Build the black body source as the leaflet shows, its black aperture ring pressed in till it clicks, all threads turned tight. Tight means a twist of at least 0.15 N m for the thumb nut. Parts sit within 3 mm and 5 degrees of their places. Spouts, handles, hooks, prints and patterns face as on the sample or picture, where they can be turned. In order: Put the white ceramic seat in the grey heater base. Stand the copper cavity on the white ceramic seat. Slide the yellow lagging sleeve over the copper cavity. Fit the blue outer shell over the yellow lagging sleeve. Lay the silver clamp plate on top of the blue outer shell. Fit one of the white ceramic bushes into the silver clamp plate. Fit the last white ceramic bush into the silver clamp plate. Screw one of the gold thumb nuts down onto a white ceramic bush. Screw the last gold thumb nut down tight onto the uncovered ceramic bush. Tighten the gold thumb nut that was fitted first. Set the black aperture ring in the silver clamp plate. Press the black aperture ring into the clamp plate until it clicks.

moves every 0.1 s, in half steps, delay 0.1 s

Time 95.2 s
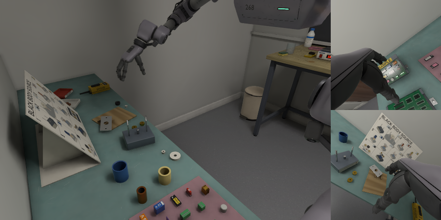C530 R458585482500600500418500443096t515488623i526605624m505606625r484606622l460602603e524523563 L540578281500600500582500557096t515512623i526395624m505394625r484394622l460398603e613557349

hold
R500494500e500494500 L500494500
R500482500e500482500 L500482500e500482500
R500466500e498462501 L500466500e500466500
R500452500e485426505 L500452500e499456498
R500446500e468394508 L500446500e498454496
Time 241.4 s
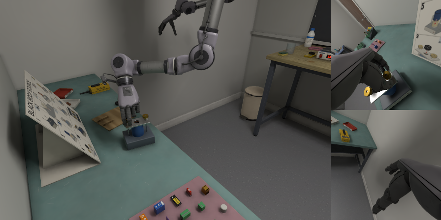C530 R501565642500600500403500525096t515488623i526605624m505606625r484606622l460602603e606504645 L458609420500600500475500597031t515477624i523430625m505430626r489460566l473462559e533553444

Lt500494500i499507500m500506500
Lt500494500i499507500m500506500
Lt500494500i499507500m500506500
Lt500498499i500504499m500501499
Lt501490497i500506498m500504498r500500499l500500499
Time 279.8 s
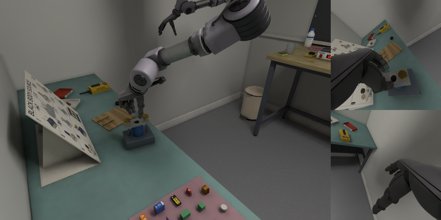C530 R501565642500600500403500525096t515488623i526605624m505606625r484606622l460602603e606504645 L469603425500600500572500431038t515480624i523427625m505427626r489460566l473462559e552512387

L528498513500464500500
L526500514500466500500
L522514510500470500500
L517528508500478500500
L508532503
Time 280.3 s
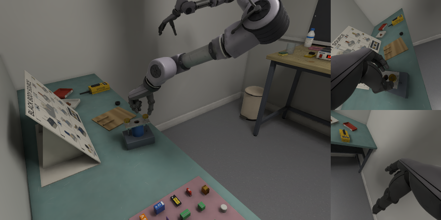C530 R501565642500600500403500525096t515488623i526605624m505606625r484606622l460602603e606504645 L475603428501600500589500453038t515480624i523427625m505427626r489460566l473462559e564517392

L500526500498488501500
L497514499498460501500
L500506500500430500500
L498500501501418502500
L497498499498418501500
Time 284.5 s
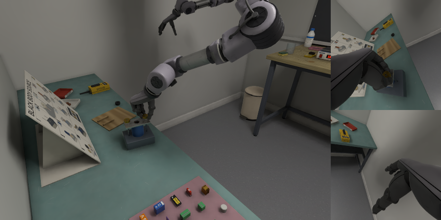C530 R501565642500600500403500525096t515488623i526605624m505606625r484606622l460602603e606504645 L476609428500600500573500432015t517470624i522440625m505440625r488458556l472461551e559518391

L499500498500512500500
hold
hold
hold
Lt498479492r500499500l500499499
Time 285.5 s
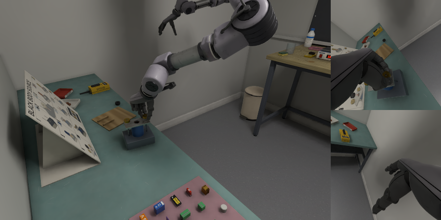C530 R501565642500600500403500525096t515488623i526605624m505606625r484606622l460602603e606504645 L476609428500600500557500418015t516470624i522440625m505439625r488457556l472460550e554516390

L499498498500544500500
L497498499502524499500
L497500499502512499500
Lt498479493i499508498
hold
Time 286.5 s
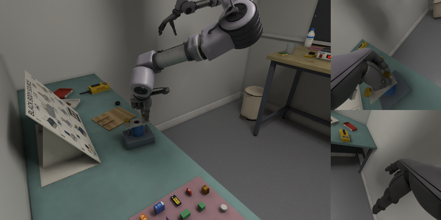C530 R501565642500600500403500525096t515488623i526605624m505606625r484606622l460602603e606504645 L477609428500600501524501403015t515470624i522441625m505439625r488457556l472460550e547518391

L497500499498580501500
L497498499500568500500
L497498499499538498500
L497500499499518498500
L496500502500508500500
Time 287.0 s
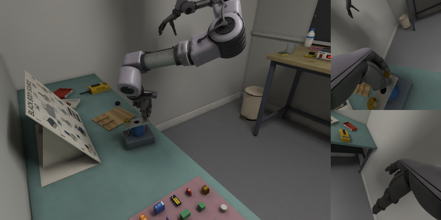C530 R501565642500600500403500525096t515488623i526605624m505606625r484606622l460602603e606504645 L477609428500600500478500402015t515470624i522440625m505439625r488457556l472460550e541527398

hold
hold
hold
L498500501500526500500
L497500499500552500500
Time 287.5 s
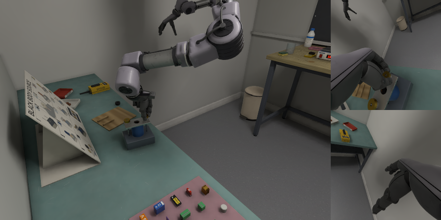C530 R501566642500600500403500525096t515488623i526605624m505606625r484606622l460602603e606504645 L477609428500600500474500403015t515470624i522440625m505439625r488457556l472460550e541528399

L496500500500562500500
L496500502497560499500
L496498502497546499500
L496498502500530500500
L498500501500516500500
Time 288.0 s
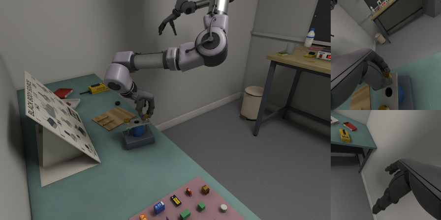C530 R501565642500600500403500525096t515488623i526605624m505606625r484606622l460602603e606504645 L477609427500600500434500425015t516470624i522440625m505439625r488457556l472460550e534537409

L499500503500508500500t498479493m500515493
L497500504500504500500
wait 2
Lt499489497i500504499m500507497
Lt500499500i500501500m500501500
Lt500501500i500499500m500499500
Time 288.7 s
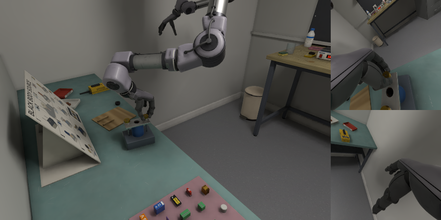C530 R501566642500600500403500525096t515488623i526605624m505606625r484606622l460602603e606504645 L477609427500600500429500429016t516471624i522440625m505439625r488457556l472460550e533538411

L498500501
Lt499500500i500499500m500499500
Lt499500500m500499500
Lt499504500i500495500m500495500
Lt499507499i501490499m500491499r500502505l500501504
Lt500506500m500493500r500503506l500501505
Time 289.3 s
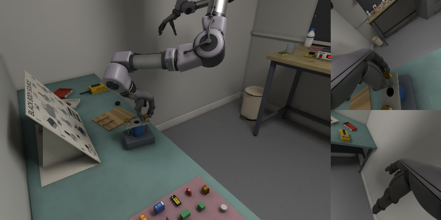C530 R501565642500600500403500525096t515488623i526605624m505606625r484606622l460602603e606504645 L476609428500600500429500429028t515476624i522433625m505433625r488458557l472460551e533538411

Lt500502500i500496500r500503507l500501504
Lt500499500r500501505l500501504
Lt500498500r500500504l500501504
Ll500501503
Ll500501502
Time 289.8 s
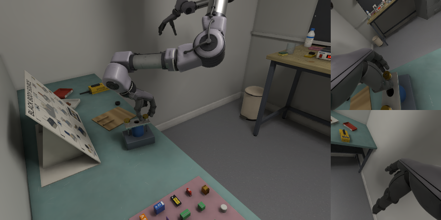C530 R501565642500600500403500525096t515488623i526605624m505606625r484606622l460602603e606504645 L476609428500600500429500429033t515477624i523429625m505429626r489460566l473462559e533538411

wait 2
L500500500500460500500
L501500502500418500500
L502498499500400500500
L499498503500400500500
L499498503501400502500
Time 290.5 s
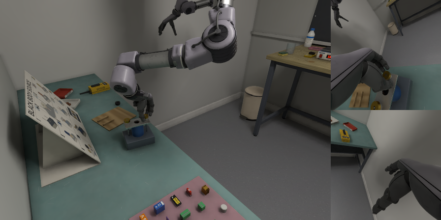C530 R501565642500600500403500525096t515488623i526605624m505606625r484606622l460602603e606504645 L476609428500600499478499402033t515477624i523429625m505429626r489460566l473463559e542526397

L500500500501400502500
L500500500503402501500
L498500501501408502500
L499500503501412502500
L500500504502414504500
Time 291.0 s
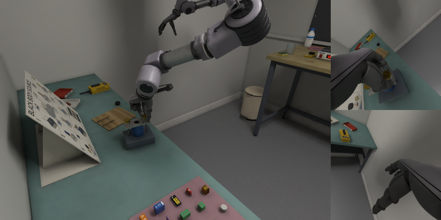C530 R501565642500600500403500525096t515488623i526605624m505606625r484606622l460602603e606504645 L476609428501600499560498420033t515477624i523429625m505429626r489460566l473463559e556517390

L499498503502416504500
L499498503499416503500
L499500503499412503500
L496500502499406503500
L496500500498400501500
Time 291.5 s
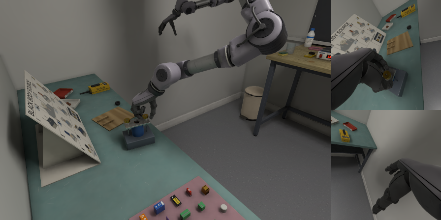C530 R501565642500600500403500525096t515488623i526605624m505606625r484606622l460602603e606504645 L476609428501600500597499477033t515477624i523429625m505429626r489460566l473463559e571528402

L497500499498400501500
L498500501498404501500
L500500500498434501500
L498500501498472501500
hold
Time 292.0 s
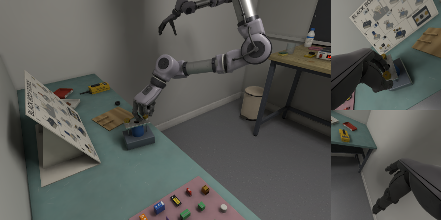C530 R501565642500600500403500525096t515488623i526605624m505606625r484606622l460602603e606504645 L476609428500600501583499555033t515477624i523429625m505429626r489460566l473463559e575544426

hold
Lt500499500i500501500m500502499
Lt500496500i500505500m500506499
Lt500496500
Lt500496500i500505500m500504500
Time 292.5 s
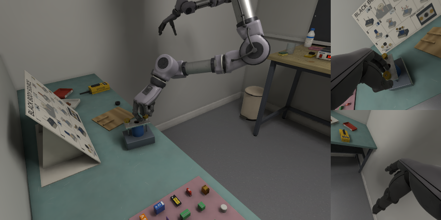C530 R501565642500600500403500525096t515488623i526605624m505606625r484606622l460602603e606504645 L476609428500600500582500557027t515475624i522432625m505433625r489460566l473463559e575544427

Lt500496500i500505500m500504500
Lt500496500i500505500m500504500
Lt500501500i500505500m500504500
Li500505500m500502500
Lt500492498i500503499m500502499
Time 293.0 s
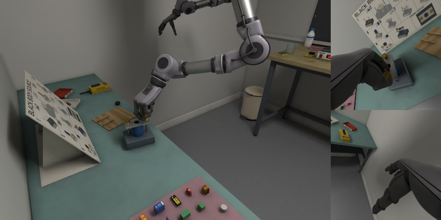C530 R501565642500600500403500525096t515488623i526605624m505606625r484606622l460602603e606504645 L476609428500600500582500557019t515472625i522438626m505438625r489460566l473463559e575544427

Lt501483495i499507497m500506497r500500497l500500498
L503500501500504500500t502479494i499509496m500508496
L500500500500540500500r500500497l500500497
L500500500500582500500i499510496m500509496r500500497
L502500499500606500500t502480493i499511496l500500498
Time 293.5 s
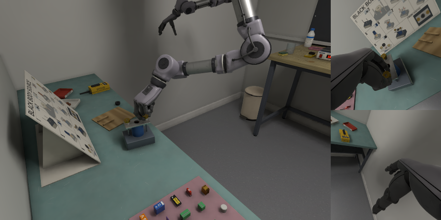C530 R501565642500600500403500525096t515488623i526605624m505606625r484606622l460602603e606504645 L476609428500600500592500540016t516470624i522439625m505439624r489460562l473463557e576539418

L501500502500606500500t500479493i499512496r500500497l500500498
L501498502503578501500t499479493r500499497l500500498
L500500500503540501500l500499498
L499500498500518500500
L499500498500510500500t497479493r500499498l500499498
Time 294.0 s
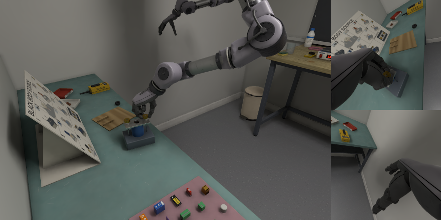C530 R501565642500600500403500525096t515488623i526605624m505606625r484606622l460602603e606504645 L476609428500600500597500475014t519469624i522441625m505440624r488459558l473462554e571528402

hold
hold
L499500498500534500500t496480493r500499499l500499499
L501500497500566500500
L500500496500570500500
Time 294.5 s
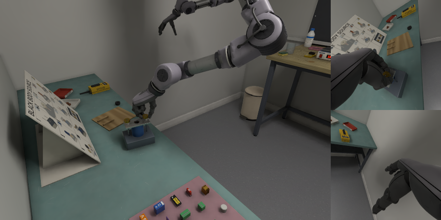C530 R501565642500600500403500525096t515488623i526605624m505606625r484606622l460602603e606504645 L476609429500600500591500458014t518469624i522441625m505439624r488458556l472461552e566522396

L498500496499550498500
L498500496499528498500t495480493i499509497m500510496l500499499
L498500496500514500500
hold
L496500497500502500500
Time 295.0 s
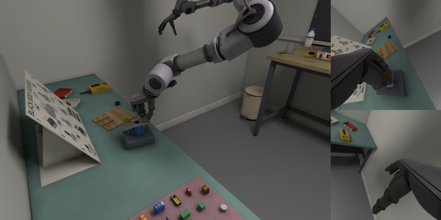C530 R501565642500600500403500525096t515488623i526605624m505606625r484606622l460602603e606504645 L477609428500600500572500431014t518469624i522441625m505439625r488457556l472460550e559518391

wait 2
Lt496488496i500506498m500506497
Lt499498500i500501500m500501500
Lt500501500i500499500m500499500
hold
Lt499500500i500499500m500499500
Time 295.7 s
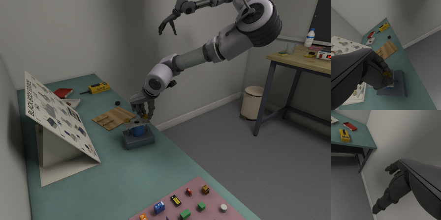C530 R501565642500600500403500525096t515488623i526605624m505606625r484606622l460602603e606504645 L476609428500600500572500431018t519471624i522439625m505438625r488457556l472460550e559517391

Lt499500500i500499500m500499500
Lt499503500i500496500m500496500
L500500500t498506499i501490499m500493500r500502504l500502504
Lt497506499i501492500r500501505l500501504
Lt498503500r500500506l500501504
Lt499500500r500501506l500501505
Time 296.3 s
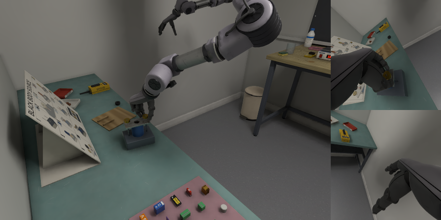C530 R501565642500600500403500525096t515488623i526605624m505606625r484606622l460602603e606504645 L476609428500600500572500431031t516477624i523430625m505431625r488459559l473461553e559518391

hold
Lr500501503l500501503
hold
Ll500500501
Lt499498500i500502500m500502500l500500501
Lt499495500i499506500m500506500
Lt500492500i499509500m500509500
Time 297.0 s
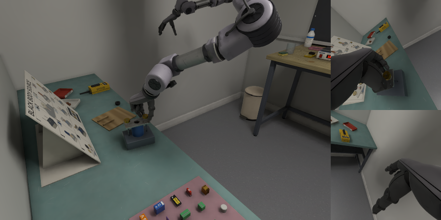C530 R501565642500600500403500525096t515488623i526605624m505606625r484606622l460602603e606504645 L476609428500600500572500431030t515476624i523430625m505431625r489460566l473462559e559518391

Lt500491500i500505500m500504500
Lt500502500i500505500m500504500
Lt501491497i500505498m500504498l500500499
Lt503475491i499512496m500512495r500500497l500500497
Lt505462482i499517492m500517491
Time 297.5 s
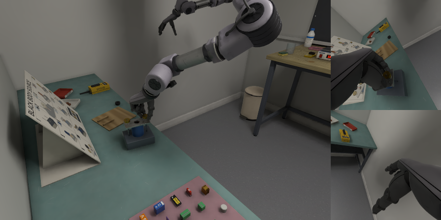C530 R501565642500600500403500525096t515488623i526605624m505606625r484606622l460602603e606504645 L476609428500600500572500431017t515471624i522439625m505439625r489460566l473462559e559518391

L500500500500510500500t505463482i499517493r500500497l500500498
L500500500500534500500t505463482i498519492m500518491r500500497l500500498
L500498500500556500500l500500498
L500498500500564500500r500500497l500500498
L501498502502558499500t502466484i498519493m500516492r500499497l500499498
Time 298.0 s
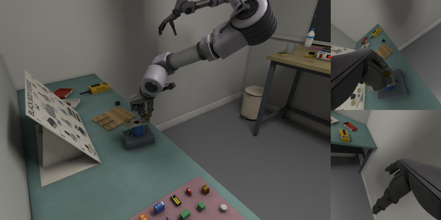C530 R501565642500600500403500525096t515488623i526605624m505606625r484606622l460602603e606504645 L476609428500600500550500414014t518469623i522439625m505440624r489460561l473462555e551516389

L501498502502542499500t500468485i499518493m500515493l500499498
L501498502500524500500t499469487i499517494m500514494r500499498l500499498
L501500502500512500500t498471488i499516494m500512494r500499498l500499498
L501500502499506498500t498473489i499515494m500512494
Lt497475490i499514495m500511495r500499499l500499499
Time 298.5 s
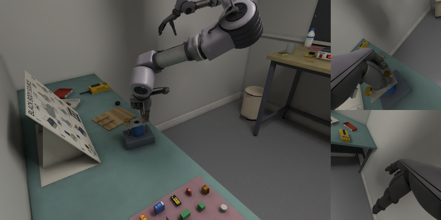C530 R501565642500600500403500525096t515488623i526605624m505606625r484606622l460602603e606504645 L476609428500600501525501403014t518469624i522439625m505440625r488458557l472461552e547518391

L501500502500502500500t497476491i499513495l500499499
Lm500510495
Lt496476491
Lt497485495i499507498m500506497
Lt500497500i500501500m500502500
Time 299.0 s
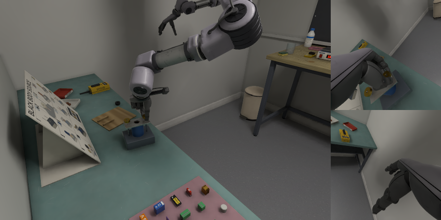C530 R501565642500600500403500525096t515488623i526605624m505606625r484606622l460602603e606504645 L476609428500600500524500403015t517469624i522440625m505440625r488457556l472460551e547518391

Lt501501500i500498500m500501500
Lm500500499
Lt500500499i500498500m500500499
Lt500500499m500499499
Lt500503500i500496500m500496500
Lt498507500i501493500m500491500r500502504l500502504
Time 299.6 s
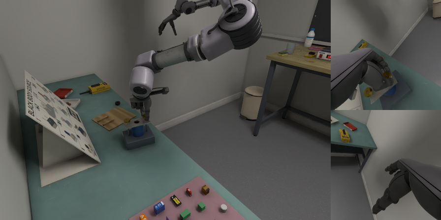C530 R501565642500600500403500525096t515488623i526605624m505606625r484606622l460602603e606504645 L476609428500600500524500403020t518472624i522437625m505437624r488457556l472460551e547519391

Lm500493501r500501505l500501504
Lt498502501r500501505l500501504
Lr500501506l500501504
Lt499499500l500501504
Lt499499500l500501503
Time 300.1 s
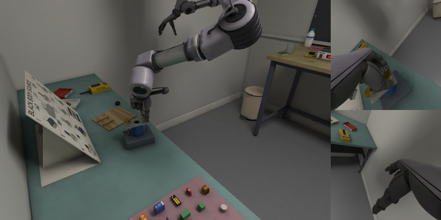C530 R501565642500600500403500525096t515488623i526605624m505606625r484606622l460602603e606504645 L476609428500600500524500403033t516478624i523430625m505430625r489459563l473461556e547519391

Lr500500501
Lr500500501l500500501
L500492500t500503500i500496501m500497500
L500474500t500505500i500495501m500495500
L496458506500498500500t500504500
L484450523500494500500i500498500
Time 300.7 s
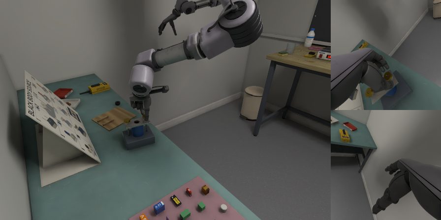C530 R501565642500600500403500525096t515488623i526605624m505606625r484606622l460602603e606504645 L476605428500600500524500403039t515480624i523426626m505426625r489460566l473462559e545513387

L471460547500488500500
L457490569500482500500
L449516584500476500500
L443528591500474500500
L442528589500474500500
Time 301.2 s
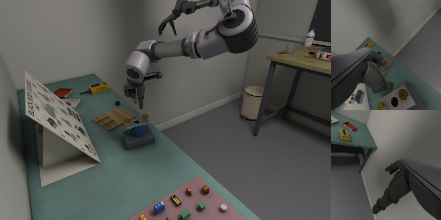C530 R501566642500600500403500525096t515488623i526605624m505606625r484606622l460602603e606504645 L468601442500600500537500407041t515481624i523425626m505425625r489460566l473462559e547526397

L443528591500474500500
L445526590498476501500
L444526588498476501500
L442526589499476503500
L444528588499476503500
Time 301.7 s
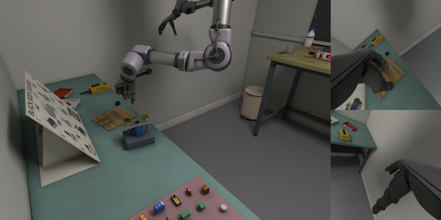C530 R501565642500600500403500525096t515488623i526605624m505606625r484606622l460602603e606504645 L451609468501600500559500419041t515481624i523425626m505425625r489460566l473462559e542553440

L446528587498476501500
L443528591500474500500
L442528589501474502500
L443528586499476503500
L448526582498476501500
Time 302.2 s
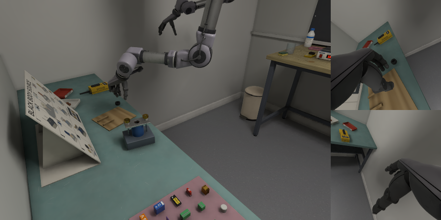C530 R501565642500600500403500525096t515488623i526605624m505606625r484606622l460602603e606504645 L438615490501600501575500433041t515481624i523425626m505425625r489460566l473462559e533556464

L451524576498478501500
L463522557499484503500
L479522534499490503500
L490520516500494500500
hold
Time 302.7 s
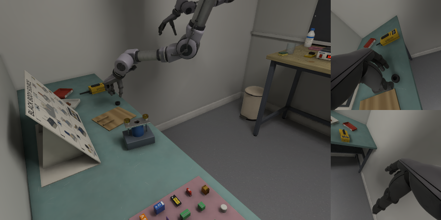C530 R501565642500600500403500525096t515488623i526605624m505606625r484606622l460602603e606504645 L427622507500600500585500447041t515481624i523425626m505425625r489460566l473462559e522551481

L498504501
hold
hold
hold
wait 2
L499516498
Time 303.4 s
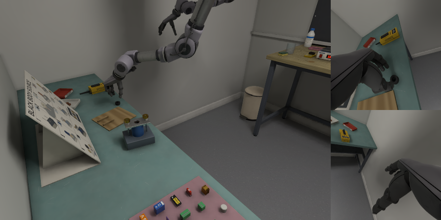C530 R501565642500600500403500525096t515488623i526605624m505606625r484606622l460602603e606504645 L427623508500600500585500447041t515481624i523425626m505425625r489460566l473462559e522551481

L499534498
L500542500
L503542501
L500532500
L500524500
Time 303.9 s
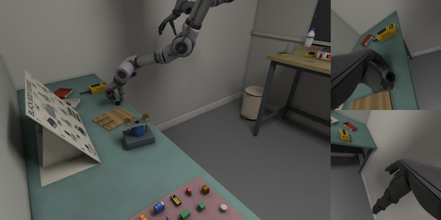C530 R501565642500600500403500525096t515488623i526605624m505606625r484606622l460602603e606504645 L427632508501600500585500447041t515481624i523425626m505425625r489460566l473462559e518549481

L500512500
hold
L500500500
hold
Lt500498500i500503500m500502500
Lt500494500i499506500m500505500
L500500500i499506500m500505500
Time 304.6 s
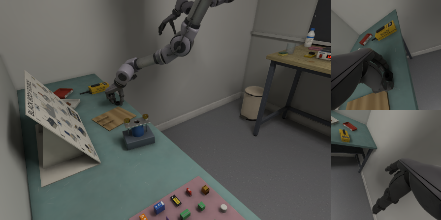C530 R501565642500600500403500525096t515488623i526605624m505606625r484606622l460602603e606504645 L427634508500600500585500447036t515479624i523428626m505427625r489460566l473462559e516549482

Lt500495500i499506500m500505500
Lt500496500i499506500m500505500
Lt500496500i499506500m500505500
Lt500501500i500502500m500505500
Lt500501500i500501499m500505500
